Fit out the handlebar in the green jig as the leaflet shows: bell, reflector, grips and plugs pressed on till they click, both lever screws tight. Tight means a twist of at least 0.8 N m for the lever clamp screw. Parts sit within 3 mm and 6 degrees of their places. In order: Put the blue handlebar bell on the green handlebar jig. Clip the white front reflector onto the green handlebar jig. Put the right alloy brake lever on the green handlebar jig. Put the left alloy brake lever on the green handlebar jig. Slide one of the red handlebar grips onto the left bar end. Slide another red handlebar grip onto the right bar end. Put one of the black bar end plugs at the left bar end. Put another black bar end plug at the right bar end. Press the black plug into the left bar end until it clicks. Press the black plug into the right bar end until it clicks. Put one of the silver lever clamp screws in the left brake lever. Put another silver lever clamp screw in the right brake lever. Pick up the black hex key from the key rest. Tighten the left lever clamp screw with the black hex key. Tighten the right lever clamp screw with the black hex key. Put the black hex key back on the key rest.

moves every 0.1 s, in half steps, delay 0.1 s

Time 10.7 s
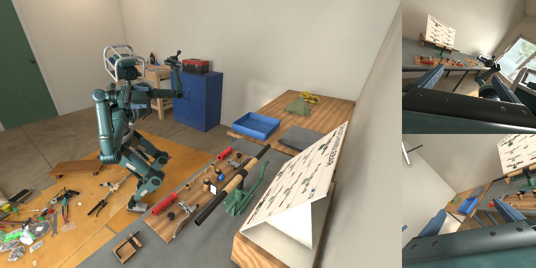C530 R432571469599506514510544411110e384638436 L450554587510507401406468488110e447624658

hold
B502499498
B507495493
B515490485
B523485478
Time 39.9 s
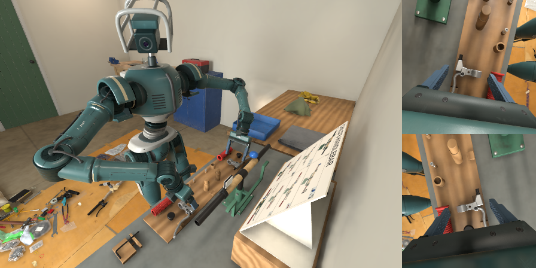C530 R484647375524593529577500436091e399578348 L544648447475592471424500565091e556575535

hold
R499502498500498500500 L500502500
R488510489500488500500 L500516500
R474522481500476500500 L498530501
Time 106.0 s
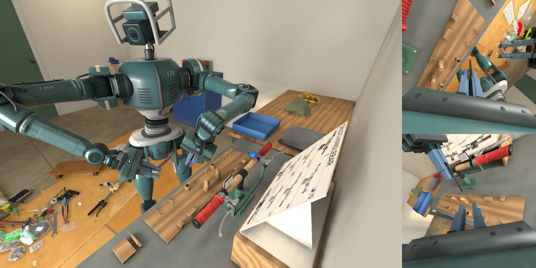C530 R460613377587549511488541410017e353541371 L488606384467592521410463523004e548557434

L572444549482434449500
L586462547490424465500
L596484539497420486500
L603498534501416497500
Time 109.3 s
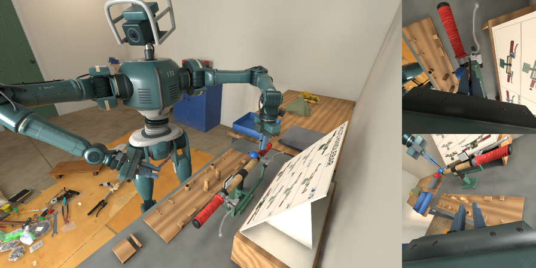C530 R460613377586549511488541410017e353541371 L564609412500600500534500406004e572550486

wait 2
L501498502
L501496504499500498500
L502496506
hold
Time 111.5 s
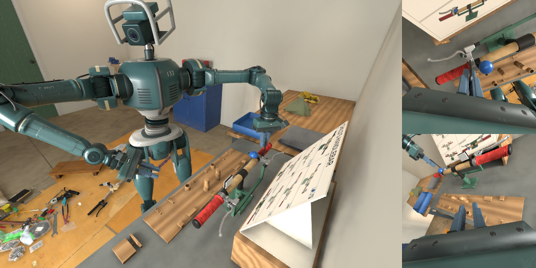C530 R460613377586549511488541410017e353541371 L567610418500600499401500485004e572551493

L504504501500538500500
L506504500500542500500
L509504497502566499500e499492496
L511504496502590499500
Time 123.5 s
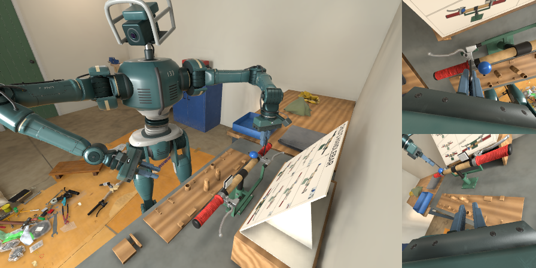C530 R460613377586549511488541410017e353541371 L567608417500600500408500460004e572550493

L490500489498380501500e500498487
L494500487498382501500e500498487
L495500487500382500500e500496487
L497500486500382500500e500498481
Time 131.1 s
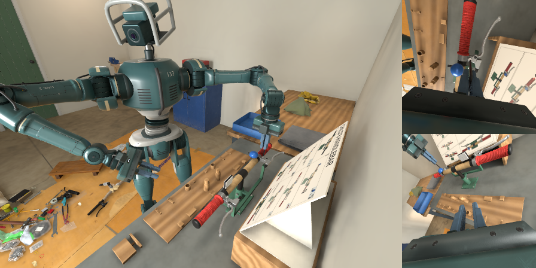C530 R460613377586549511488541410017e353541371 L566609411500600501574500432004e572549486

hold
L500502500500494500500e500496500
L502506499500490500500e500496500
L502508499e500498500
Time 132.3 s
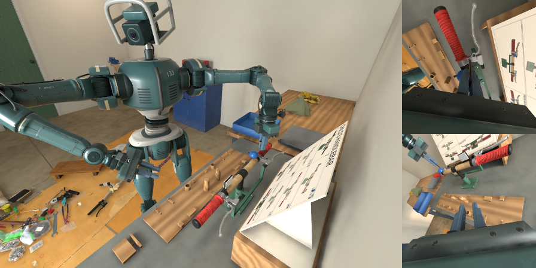C530 R460613377586549511488541410017e353541371 L564611413500600499515499401004e572550488

L503504516502620499500e500498513
L507504514502620499500e499500511
L511504513502622499500e499498511
L512504511502622499500
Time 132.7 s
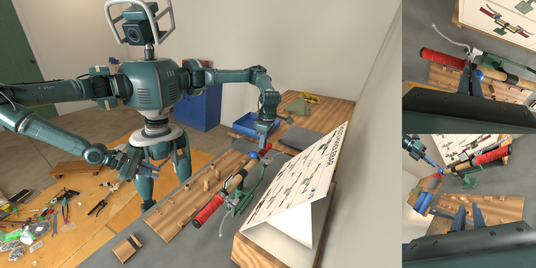C530 R460613377586549511488541410017e353541371 L565611416500600499434500425004e572549491

L513504508502620499500
L516504505500622500500
L517504500500622500500
L516504497502620499500
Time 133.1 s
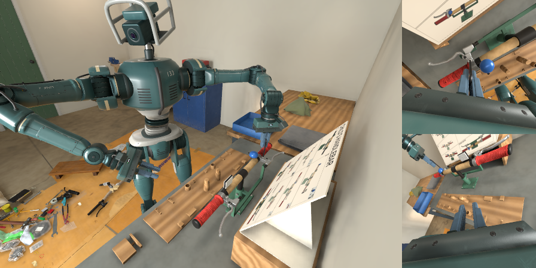C530 R460613377586549511488541410017e353541371 L568611418500600499400500503004e572550493

L515504495502620499500
L512504492502622499500e499496492
L511504490502622499500e500494487
L508504487502622499500e500498483
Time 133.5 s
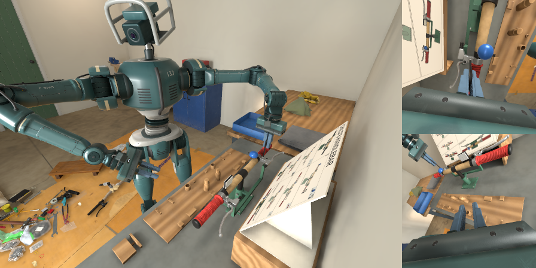C530 R460613377586549511488541410017e353541371 L571611416500600499438500578004e572550492

L506504485502622499500e500500487
L501504485500622500500e500498487
L499504485500620500500
L495504487502620499500
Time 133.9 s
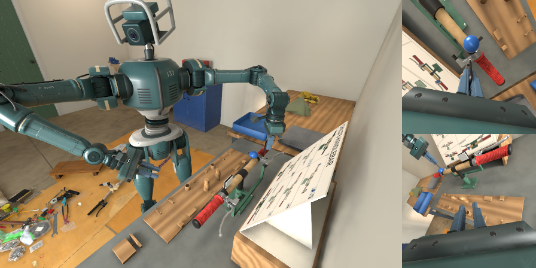C530 R460613377586549511488541410017e353541371 L572611413500600499521501598004e572549489

L492504488502620499500
L490504491502620499500
L489504491500614500500
hold
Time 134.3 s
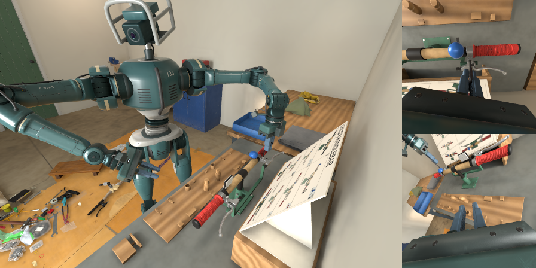C530 R460613377586549511488541410017e353541371 L570611411500600500588500547004e572550486

L499500498500510500500
L502494499500492500500
L500486500500492500500
L501486502500486500500
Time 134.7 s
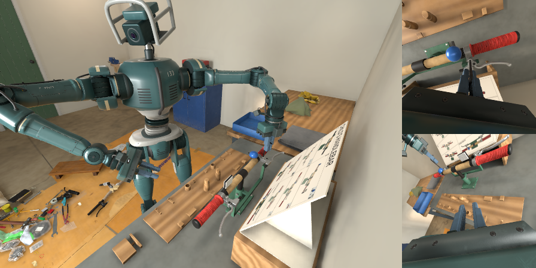C530 R460613377586549511488541410017e353541371 L569610411500600500594500535004e572550485

L503492503500472500500
L508498504498438501500e499490504
L511500507498404501500
L510500511500386500500
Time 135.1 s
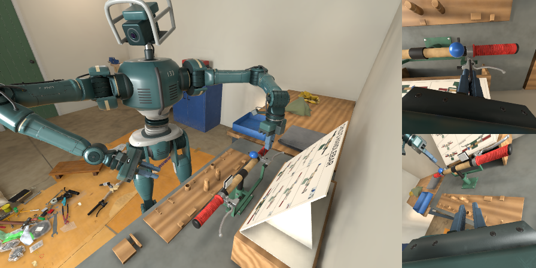C530 R460613377586549511488541410017e353541371 L570609411500600500578500563004e572549486

L507500514500382500500
L503500514500384500500
L501500515498384501500
L498500513498382501500
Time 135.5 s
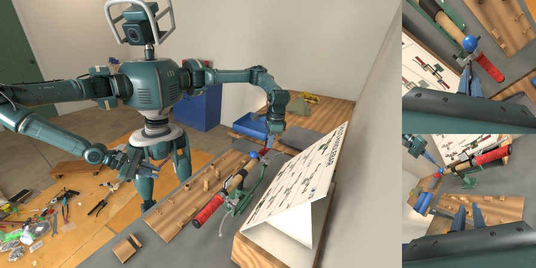C530 R460613377586549511488541410017e353541371 L572609414500600500504500600004e572549489

L496500514500382500500e499492515
L492500513500380500500
L491500510500382500500
L488500508498380501500
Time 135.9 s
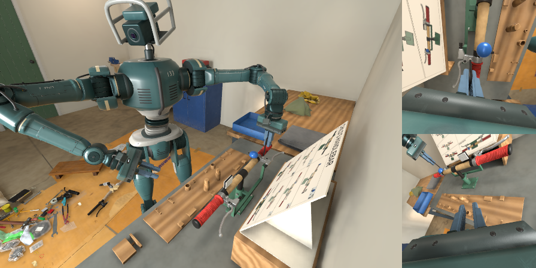C530 R460613377586549511488541410017e353541371 L571609417500600500427500569004e572549492

L487500506500380500500
L486500503500382500500
L485500499500382500500e500498500
L485500494498382501500e500496494
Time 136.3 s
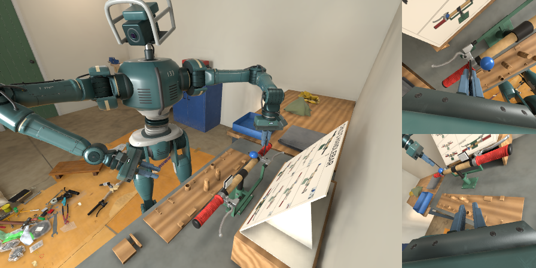C530 R460613377586549511488541410017e353541371 L568609418500600500400500490004e572549493

L485500493498382501500e500494494
L489500491500382500500e501498489
L492500488500382500500e501500489
L494500487500380500500e500496487
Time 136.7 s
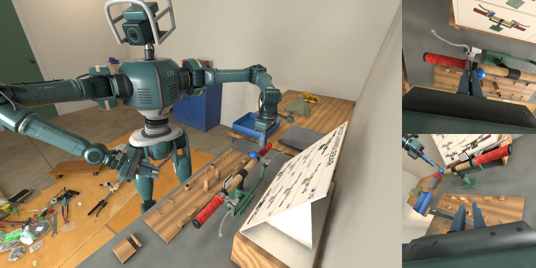C530 R460613377586549511488541410017e353541371 L565609416500600500442500419004e572549492

L495500487498382501500
L499498485498382501500
L503500484500380500500
L506500485500382500500
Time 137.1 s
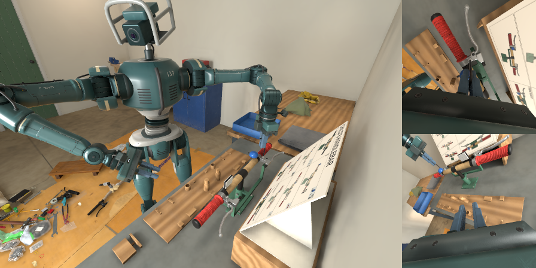C530 R460613377586549511488541410017e353541371 L565609413500600500524500403004e572548489

L507500489500390500500
L506500494500428500500e499494492
hold
L500500500498496501500
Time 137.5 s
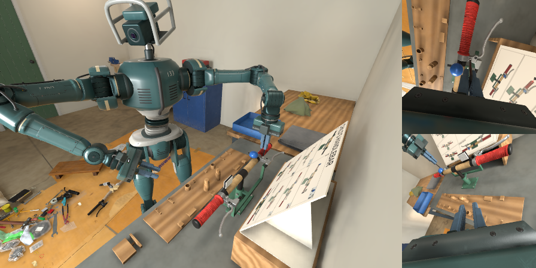C530 R460613377586549511488541410017e353541371 L566609411500600500577500436004e572548486

L500500500
L500500500500500500500
L500500500500498500500
L502502499500492500500
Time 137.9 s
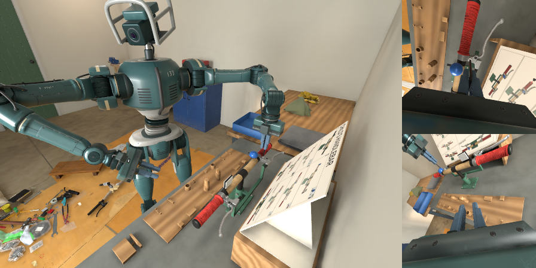C530 R460613377586549511488541410017e353541371 L566609411500600500577500436004e572548486

L502504499500486500500
L501506497500488500500
L500510500500496500500
L500510500500506500500
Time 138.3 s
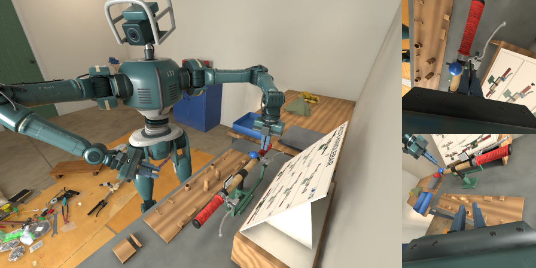C530 R460613377586549511488541410017e353541371 L566610411500600500582500442004e572548486

L499508503500520500500
L496504506500558500500
L493504511502596499500
L492504513502616499500
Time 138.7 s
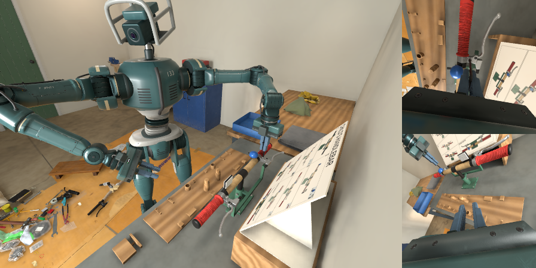C530 R460613377586549511488541410017e353541371 L565611412500600500561500421004e572549486

L494504515500620500500e500500513
L499504515500620500500e500498519
L503504516502620499500e500498513
L507504514502620499500e500500517
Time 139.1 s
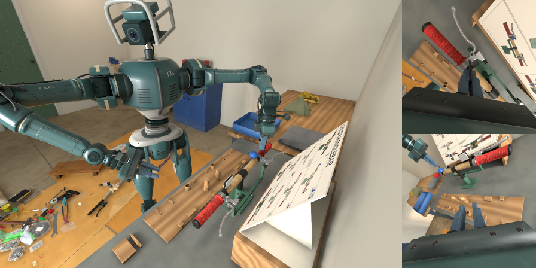C530 R460613377586549511488541410017e353541371 L564611415500600499480499402004e572549489

L509504514502622499500e500502513
L513504513502620499500e499502511
L514504510502620499500
L515504506502622499500
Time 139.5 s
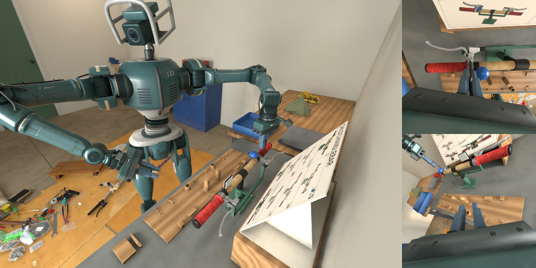C530 R460613377586549511488541410017e353541371 L566611417501600500412500453004e572549492

L516504503502622499500
L516504499503622501500
L516504497503620501500
L513504494502622499500e499496492
